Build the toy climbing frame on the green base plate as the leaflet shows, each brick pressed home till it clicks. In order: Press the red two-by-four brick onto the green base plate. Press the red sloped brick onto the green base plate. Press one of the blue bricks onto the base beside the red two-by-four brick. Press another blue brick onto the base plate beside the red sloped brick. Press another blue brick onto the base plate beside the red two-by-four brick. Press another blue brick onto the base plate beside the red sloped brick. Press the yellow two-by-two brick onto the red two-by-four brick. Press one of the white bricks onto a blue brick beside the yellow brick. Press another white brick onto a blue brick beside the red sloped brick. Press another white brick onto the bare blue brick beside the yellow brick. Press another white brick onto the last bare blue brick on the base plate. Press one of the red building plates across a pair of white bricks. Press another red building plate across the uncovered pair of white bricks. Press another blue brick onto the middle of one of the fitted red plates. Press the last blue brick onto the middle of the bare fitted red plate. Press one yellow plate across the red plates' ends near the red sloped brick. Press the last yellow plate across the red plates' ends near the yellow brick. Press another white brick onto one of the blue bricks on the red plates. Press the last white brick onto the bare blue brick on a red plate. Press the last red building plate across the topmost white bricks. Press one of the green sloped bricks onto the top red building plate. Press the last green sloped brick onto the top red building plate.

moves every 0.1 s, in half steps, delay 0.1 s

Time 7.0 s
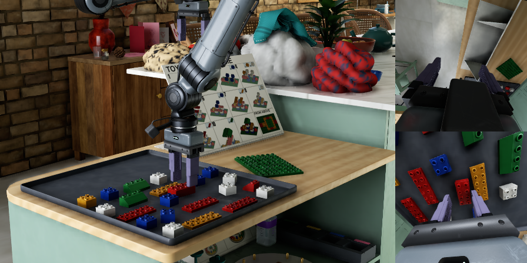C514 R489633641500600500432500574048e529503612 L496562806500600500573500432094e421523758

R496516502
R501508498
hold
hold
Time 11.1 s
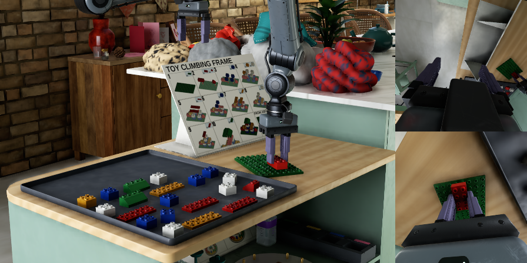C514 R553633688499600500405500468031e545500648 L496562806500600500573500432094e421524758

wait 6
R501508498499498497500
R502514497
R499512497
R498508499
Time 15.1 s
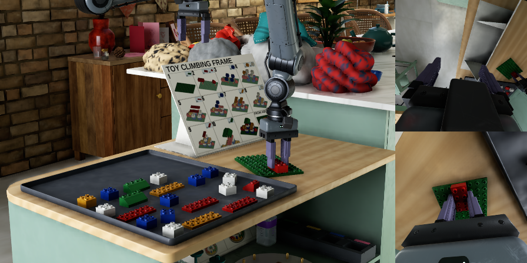C514 R554636688500600500405500468031e543502650 L496562806500600500573500432094e421523758

R496524499
hold
hold
R498512499
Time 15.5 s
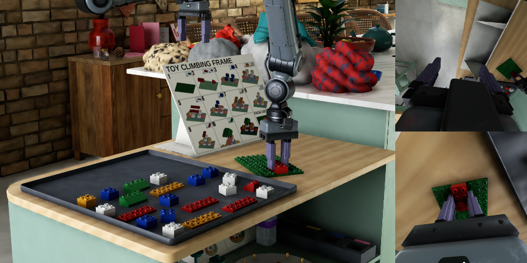C514 R554637688500600499405499468031e543503651 L496562806500600500573500432094e421523758

R500504500
R500502500
hold
hold
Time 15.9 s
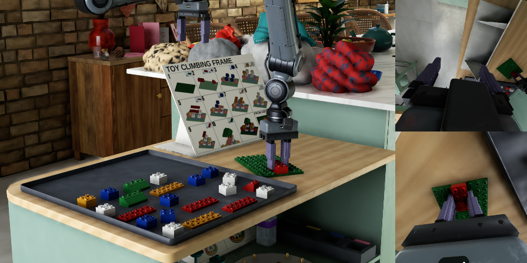C514 R554637688500600499405500468031e543503650 L496562806500600500574500432094e421524758

hold
R500500500500500500518
hold
hold
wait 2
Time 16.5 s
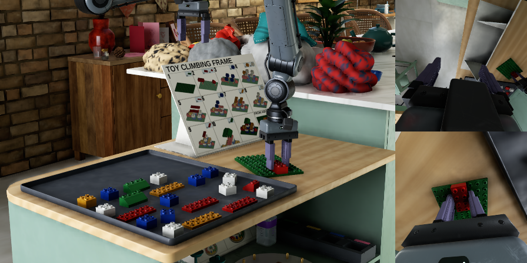C514 R554637688500600499405500468049e543503650 L496562806500600500573500432094e421524758

hold
R500498500
R500488500
R499474497501498498500
R489466481501488498500
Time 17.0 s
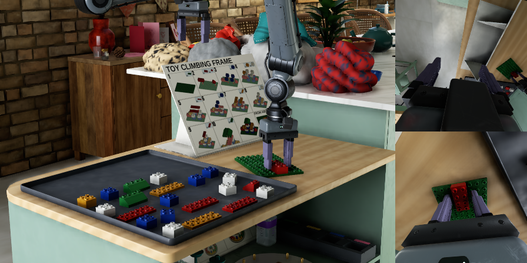C514 R553635688500600500405500468049e544501648 L496562806500600500573500432094e421524758

R476466457500478500500e523462455
R467474442499472502500
R466482436499468502500
R464492432500466500500
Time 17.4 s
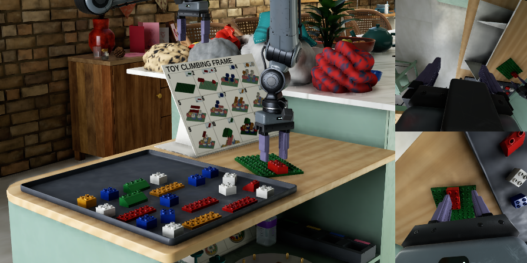C514 R548628678500600500412500452049e548493637 L496562806500600500573500432094e421524758

R462496431502466501500
R461498433502468501500
R463500434500468500500
R463504434500466500500
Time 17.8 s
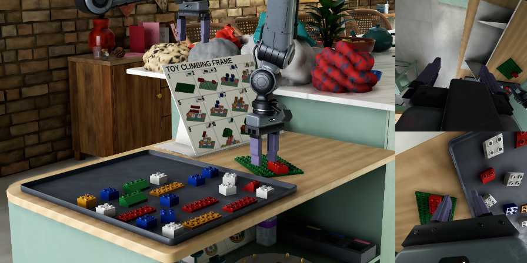C514 R541627665500600500426500433049e548490630 L496562806500600500573500432094e421524758

R466508436500468500500e496492481
R475516452500476500500
R484520470500484500500
R490516486500492500500
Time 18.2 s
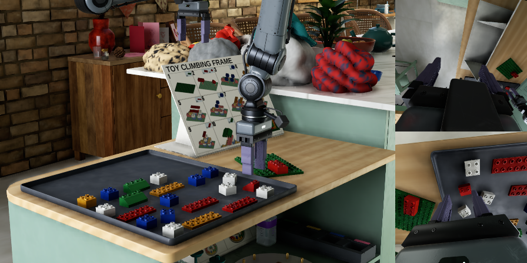C514 R533629650500600500444500417049e547489625 L496562806500600500573500432094e421523758

R498508496
hold
hold
hold
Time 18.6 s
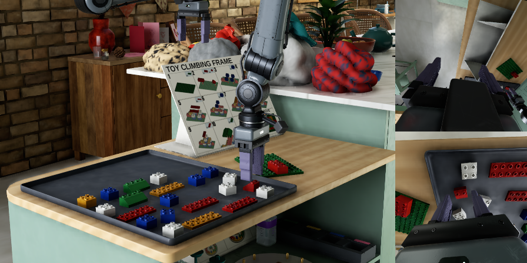C514 R532631649500600500446500416049e546490625 L496562806500600500573500432094e421523758

R500506500
R503514499
R501522498
R500524500
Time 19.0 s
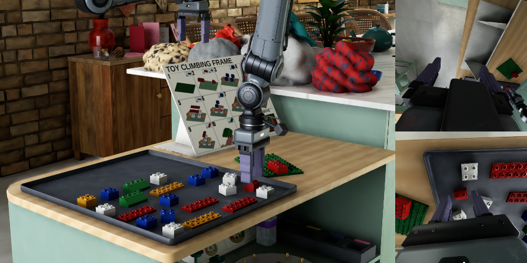C514 R533633649500600500446500416049e546491626 L496562806500600500574500432094e421523758

R499520502500498500500
R502512501
hold
hold
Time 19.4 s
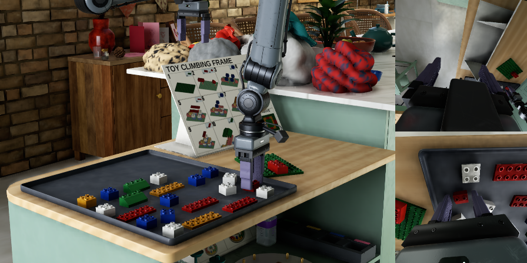C514 R533637649500600500447500415049e544495628 L496562806500600500573500432094e421523758

R500500500
hold
R500500500500500500472
hold
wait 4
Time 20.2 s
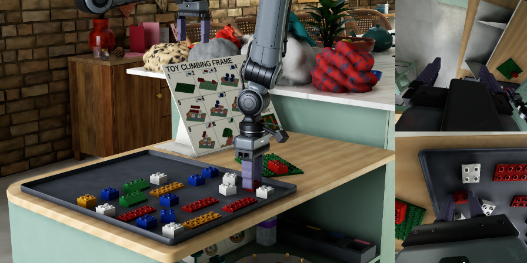C514 R533637649500600500447500415031e544495628 L496562806500600500573500432094e421523758

R500498500
R500484500
R501468506500502500500
R505458532500510500500
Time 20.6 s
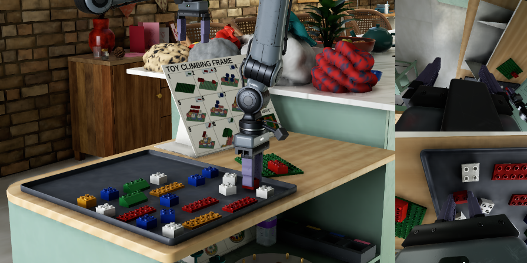C514 R533633649500600500446500416031e546492626 L496562806500600500574500432094e421523758

R510458564500518500500
R512470590499524502500
R514482604500528500500e511510548
R514490608500530500500e507516560
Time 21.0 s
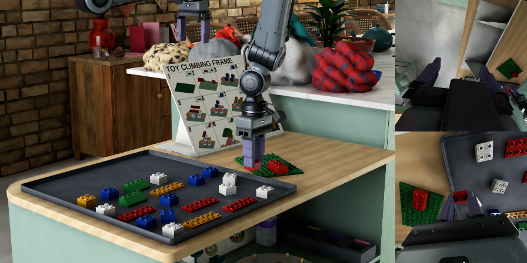C514 R535626668500600500432500427031e548491632 L496562806500600500573500432094e421523758

R515492607500530500500
R513494605500528500500
R513498605500528500500
R514500608500528500500
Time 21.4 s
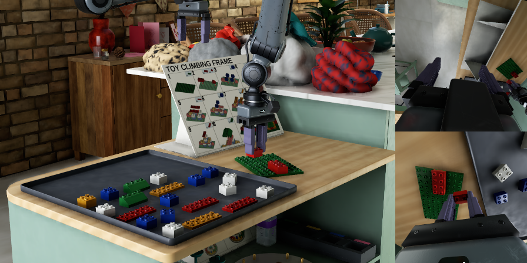C514 R539625691500600500417500444031e548496646 L496562806500600500573500432094e421523758

R514502608500528500500
R513504605500528500500
R513508595500526500500e475522584
R509514573500520500500
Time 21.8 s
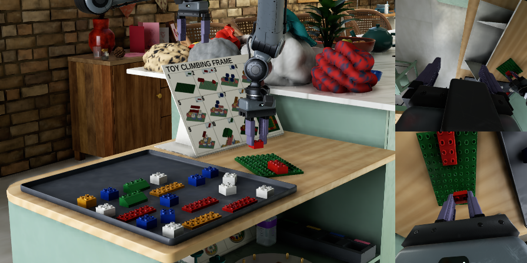C514 R541626712500600500408500460031e544501659 L496562806500600500573500432094e421523758

R508518549500514500500
R504516519
R501508506
hold
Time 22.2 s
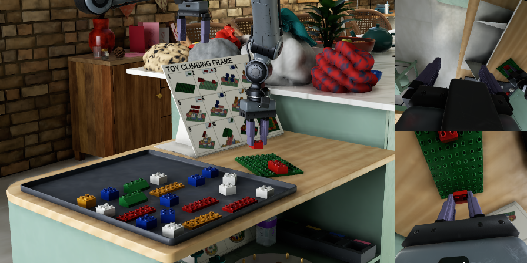C514 R542629721499600500405499469031e539504671 L496562806500600500573500432094e421523758

hold
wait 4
R500502500
hold
hold
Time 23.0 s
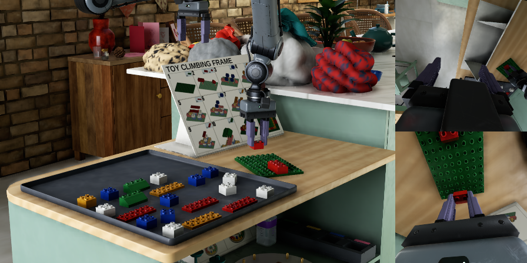C514 R542629721500600500405500468031e538505671 L496562806500600500573500432094e421523758

hold
R501508498
R499516497499500497500
R498520499
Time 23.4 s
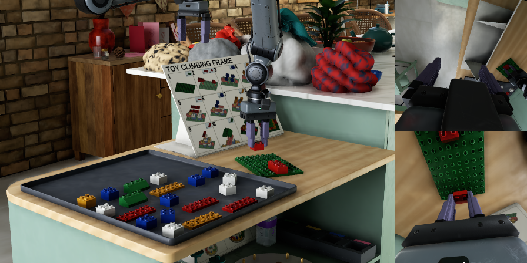C514 R543631721500600500405500469031e538505671 L496562806500600500573500432094e421523758

R500520500
R501516498
R500512500
R500508500
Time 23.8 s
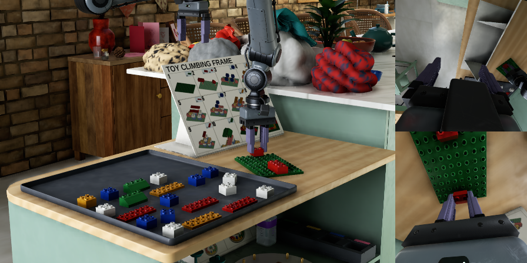C514 R542635721501600500405501468031e534508674 L496562806500600500573500432094e421523758

R500506500
R500508500
R498512499
R498516499
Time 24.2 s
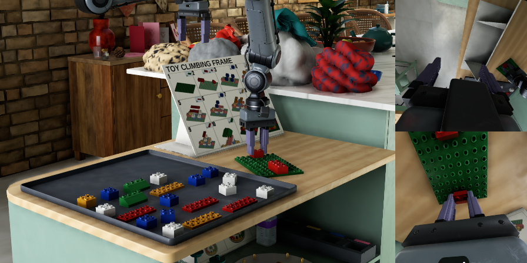C514 R542636721501600500405500468031e533508674 L496562806500600500573500432094e421523758

R498518499
hold
hold
R498510499
R500504500
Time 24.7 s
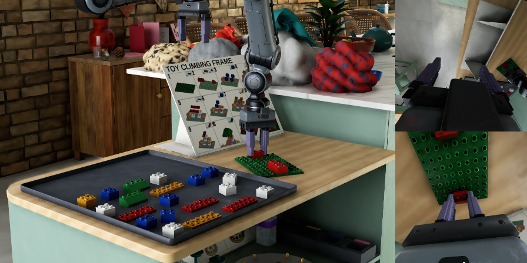C514 R542636721500600500405500468031e533509675 L496562806500600500573500432094e421523758

R500502500
hold
hold
R500502500500500500518
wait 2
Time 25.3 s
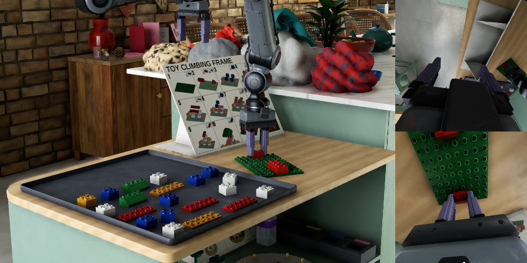C514 R542636721501600500405500468031e533509675 L496562806500600500573500432094e421523758

hold
hold
hold
R500498500
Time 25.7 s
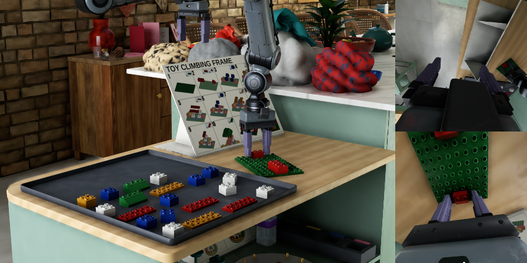C514 R542637721501600500405500468049e533509675 L496562806500600500573500432094e421523758

R500486500
R498474496
R481466475502492501500
R460466452499484502500
